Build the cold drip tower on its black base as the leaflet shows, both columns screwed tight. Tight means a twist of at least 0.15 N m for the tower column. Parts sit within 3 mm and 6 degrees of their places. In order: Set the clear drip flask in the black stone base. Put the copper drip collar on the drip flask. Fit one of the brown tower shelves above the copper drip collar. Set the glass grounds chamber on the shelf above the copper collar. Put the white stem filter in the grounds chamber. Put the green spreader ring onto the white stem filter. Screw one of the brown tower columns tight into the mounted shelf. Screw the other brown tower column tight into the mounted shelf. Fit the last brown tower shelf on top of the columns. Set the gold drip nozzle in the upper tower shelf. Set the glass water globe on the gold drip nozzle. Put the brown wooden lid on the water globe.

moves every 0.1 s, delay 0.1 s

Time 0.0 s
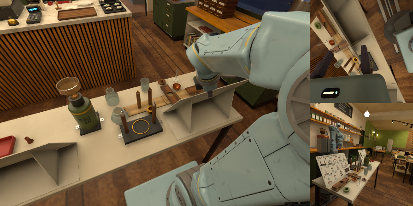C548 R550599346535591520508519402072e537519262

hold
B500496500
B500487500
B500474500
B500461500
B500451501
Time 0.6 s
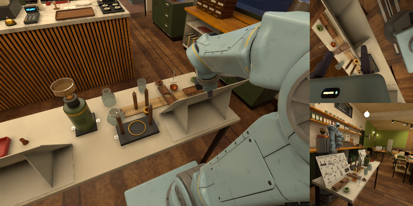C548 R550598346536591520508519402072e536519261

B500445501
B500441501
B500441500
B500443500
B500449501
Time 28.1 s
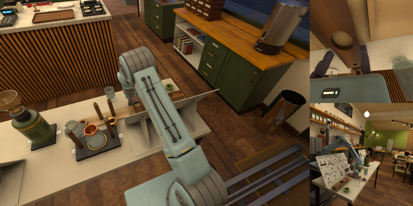C548 R462675405500600500408500460071e485569348

hold
R500500500500500500460
R500500500500500500460
R500500500500500500460
R500500500500500500460
R500500500500500500490
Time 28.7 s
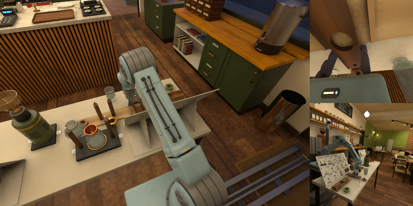C548 R462675405500600500408500460057e485569348

R500500500500500500490
R500500500500500500490
hold
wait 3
R500487500500502500500
R500472500500505500500
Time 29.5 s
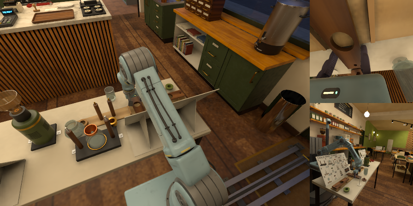C548 R462675405500600500408500460057e485569348

R500458500500510500500
R500452500499514500500
R500448501499517500500
R499447500500518500500
R498448498500519499500
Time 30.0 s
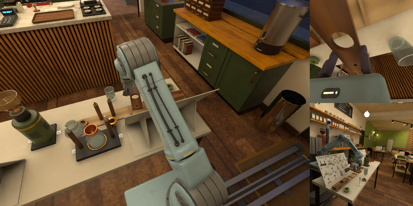C548 R462653405500600500402500480057e487558340

R497449494500520499500
R493452486499522500500
R489457476499523500500
R484468466500524500500
R480480458500523500500
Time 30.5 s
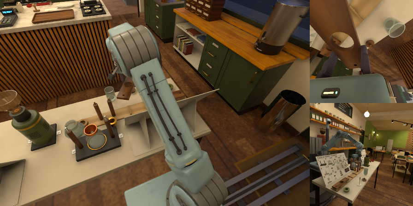C548 R459626398500600500402500521057e487546327

R478490454499521499500
R479498453499519499500
R478502452500518500500
R478502452500518500500
R478502452499518500500
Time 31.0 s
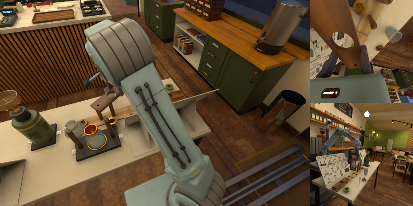C548 R448621373500600500418500557057e483537308

R478503452499518500500
R478503451500518500500
R477503452500518499500
R478502453499518499500
R479502455499517500500
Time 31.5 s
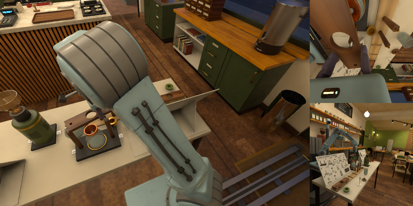C548 R435622347500600500442500582057e481533291

R484502464500513500500
R489502475500509500500
R494501488500505500500
R498500496
hold
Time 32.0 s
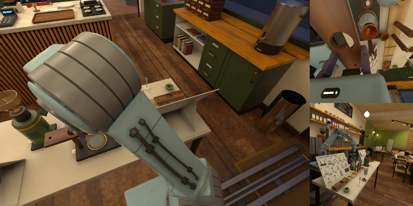C548 R427623330500600500461500592057e479532282

hold
R503501512
R505503524499500501500
R507505532
R507505533e491508516
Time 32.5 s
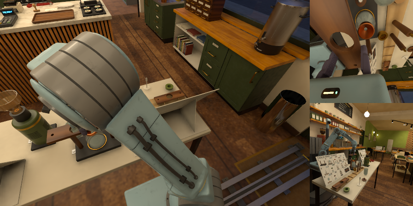C548 R429624335500600500462500592057e478533284

R506507526
R503509515
R502505506
hold
hold
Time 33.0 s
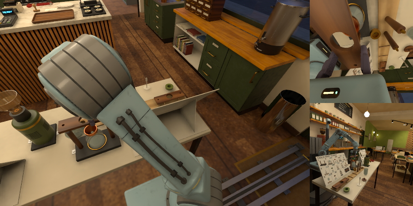C548 R431628347499600499461500592057e475537291

R499500500
hold
R500502500
R500504500
R500506500
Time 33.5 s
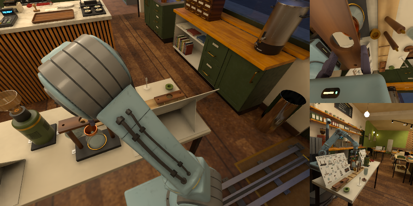C548 R431628347499600499461500592057e475537291

R500506500
R500505500
R500505500
R500506500
R500506500
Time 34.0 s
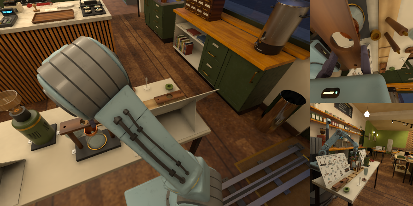C548 R431631347499600499461500592057e473538291

R500505500
R500505500
R500506500
R500506500
R500505500
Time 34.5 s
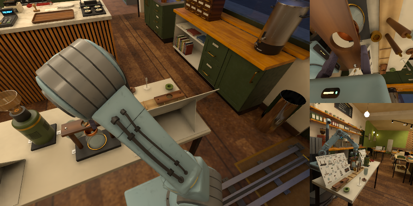C548 R431634347499600499461500592057e472539292

R500505500
R500505500
hold
R500500500
hold
hold
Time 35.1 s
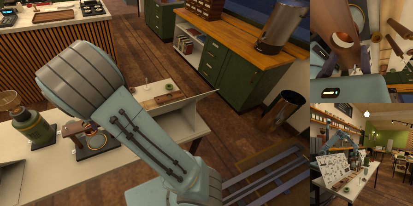C548 R431636347499600499461500592057e471539292

hold
hold
hold
R500500500500500500512
hold
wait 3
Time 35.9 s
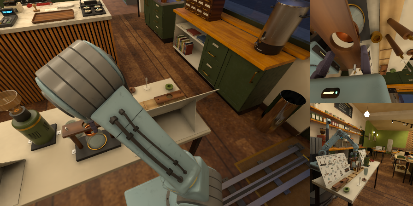C548 R431636347499600499461500592069e471539292

hold
R499490502
R498478504500501501500
R499465506500505502500
R500462511499509504500
R502480526500513507500
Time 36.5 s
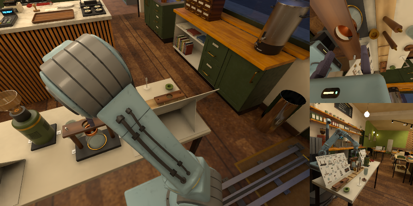C548 R431625349497600499466500594069e475537292

R505503544500517509500
R506514552501519510500
R507515553501520510500
R506514552501519510500
R506516553502519510500
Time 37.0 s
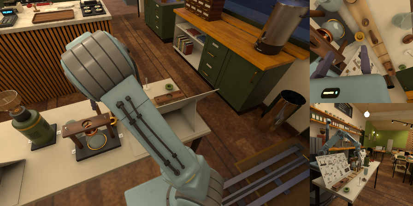C548 R433626373480598503499496600069e475540303

R507515553502519510500
R507514552502519510500
R507515554502519510500
R506516552502519510500
R506522547502520511500
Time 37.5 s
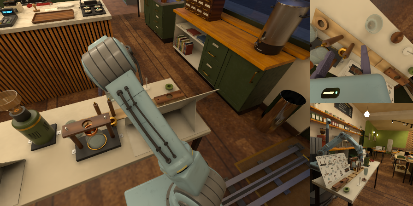C548 R437634402466593516535497594069e473551321

R505528539503520511500
R503528525504516508500
R502525511503512505500
R501515503502506503500
hold
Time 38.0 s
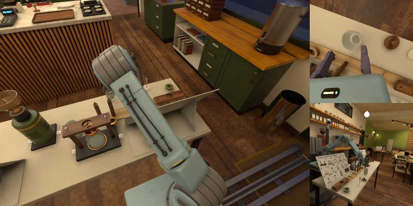C548 R439647416460586531561500579069e473561332

hold
R499500499
hold
hold
R497511502
R493522505
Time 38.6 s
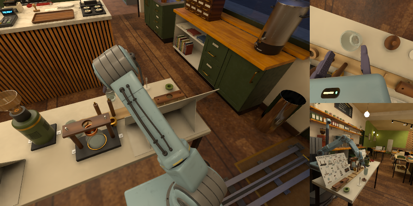C548 R439648416459586531561500579069e473561332

R490526507
R490522507
R491517505
R493513503
R497506501
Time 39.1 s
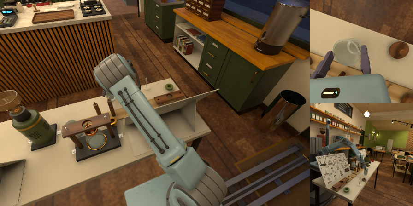C548 R434659419460586531561500579069e469570337

R499503500
hold
hold
R500500500500500500460
R500500500500500500460
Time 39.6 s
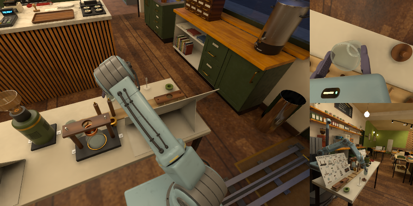C548 R433661420459586531561500579069e469572338

R500500500500500500460
R500500500500500500460
R500500500500500500490
R500500500500500500490
R500500500500500500490
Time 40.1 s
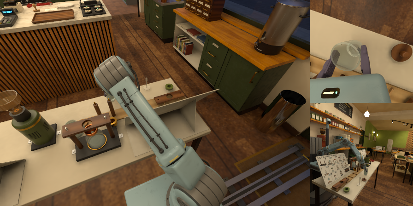C548 R433661420460586531561500579055e469572338

hold
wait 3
R500487500
R500472500500499500500
R499458499500497500500
R500451500500495500500
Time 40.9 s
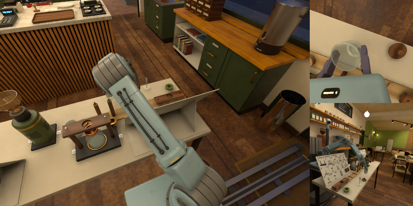C548 R433653420459586531560500580055e469569336

R499447499500494500500
R499447497500494500500
R498450491500494500500
R499452483500493500500
R498459470500493501500
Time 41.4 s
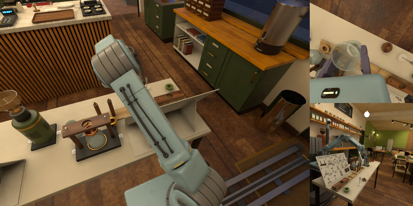C548 R433625416456586527551499586055e474557329

R496470460500493501500
R495481453500493500500
R496490449499494500500
R496495447499494500500
R496496446500494500500
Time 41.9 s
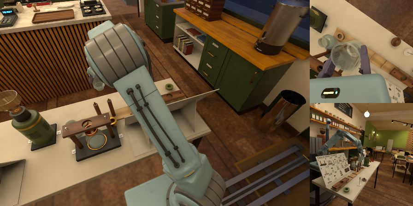C548 R431613393452585521539500592055e481541313

R496497446500495499500
R496497447499495499500
R496497447499494500500
R496497448500494500500
R496496448500494500500
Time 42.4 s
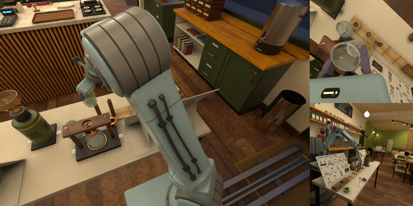C548 R428611364451586516529499596055e489530295

R496498451499495500500
R498505465499497500500
R499511481500498500500
R499509492
hold
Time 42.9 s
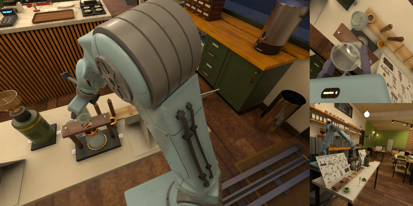C548 R427613344450586512522499597055e497525286

hold
hold
R500501500
R500503500
R501505500
R501505500
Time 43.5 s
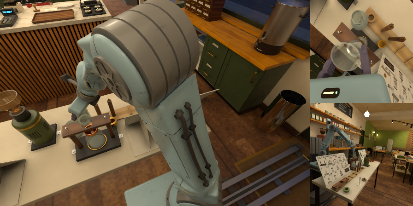C548 R427615344450586513523499597055e496525286

R500505500
R500506500e494502500
R500506500
R500505499
R501505501
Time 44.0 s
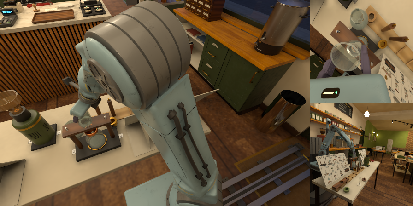C548 R427618344450586512522499597055e494526287

R500505500
R500505500
R500505500
R500506500
R500506500
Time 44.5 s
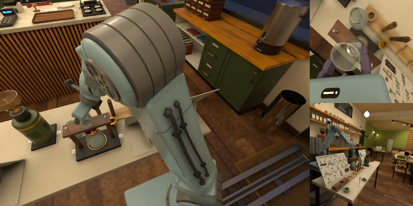C548 R427621345450586512522499597055e493527288

R501505500
hold
R500500500
hold
hold
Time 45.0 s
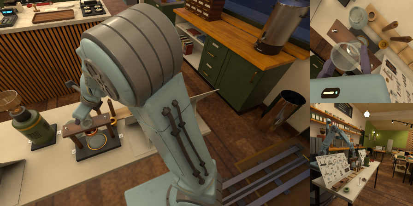C548 R427622345450585512523499597055e492527289

hold
hold
hold
R500500500500500500512
hold
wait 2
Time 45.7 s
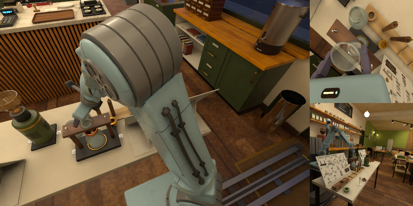C548 R427622345450586512522499597067e492527289

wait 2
R504490501
R508479501
R513466500
R515459500
R517466509500504500500
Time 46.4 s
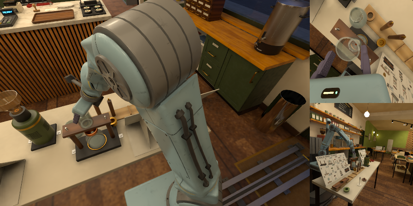C548 R430613345450586512522499597067e498524286

R518482522499508500500
R520501533499510500500
R524514540500510500500
R525520543500510499500
R526521544500510499500
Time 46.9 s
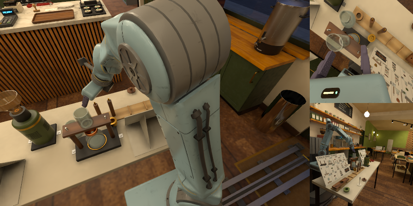C548 R441607358451586518535500594067e502523287

R526520542500510500500
R526520543501510500500
R526520543501510500500
R526520543500510500500
R526519542500510500500
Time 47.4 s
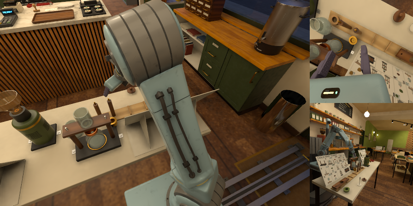C548 R456618381457586527552500585067e495529302

R526520542500510500460
R526520542500510500500
R526520542501510500500
R527520543501510500500
R526520542500509500500
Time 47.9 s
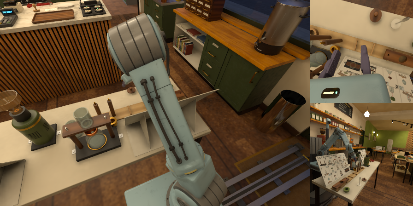C548 R470629405462586535568500574046e490539320

R525520542500509500500
R526520542500510500500
R526519541500510500500
R524518538501509500500
R519515532501507500500
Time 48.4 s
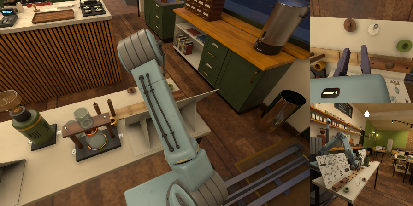C548 R484640428469586540580500560027e490554338

R513510522500505500500
R507504511
R502501503
R500500500501500500500
hold
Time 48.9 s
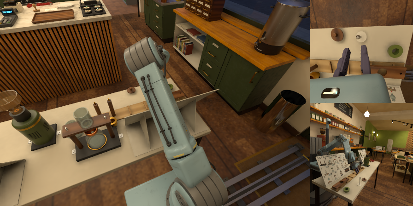C548 R491645438473586543584500554027e491562346

hold
R496509505
R493520510e493519510
R491525512
R491522510
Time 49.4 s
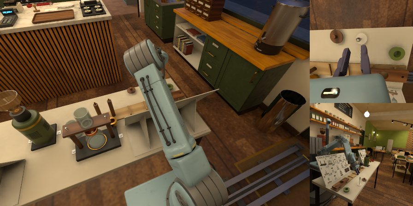C548 R489649440473586543584500554027e490566348

R493517507
R494513505
hold
R499501501
hold
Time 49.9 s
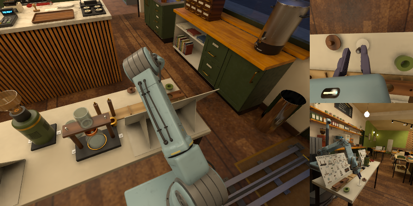C548 R486657444473586543584500554027e488573352

R500500500500500500473
hold
hold
hold
hold
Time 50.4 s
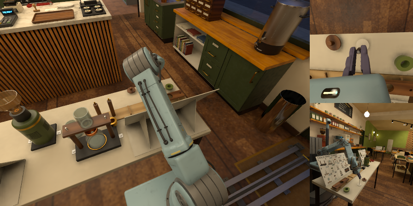C548 R486657444473586543584500554011e488573352

hold
hold
hold
R497489495500499500500
R493477487500498500500
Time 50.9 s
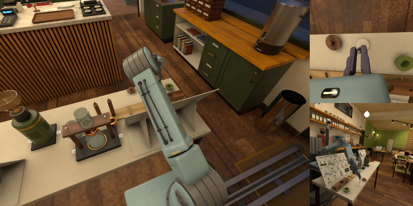C548 R486657444473586543584500554010e488573352

R486471475500495500500
R480472465500493500500
R477471460500492500500
R476470459499492500500
R477471460499492500500
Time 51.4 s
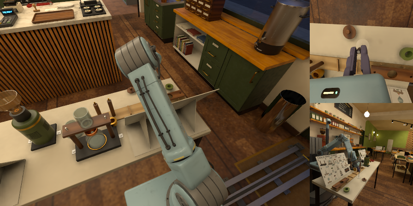C548 R478643430468586541579500562010e486557339

R477471459500492500500
R477470459500492500500
R477471460499492500500
R476471459499491499500
R477471460500492499500
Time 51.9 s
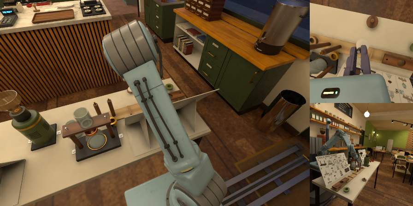C548 R465627407462586535568500573010e487541319

R477471460500492500500
R477471460499492500500
R477471459499492500500
R477471459500492500500
R477471460500492500500
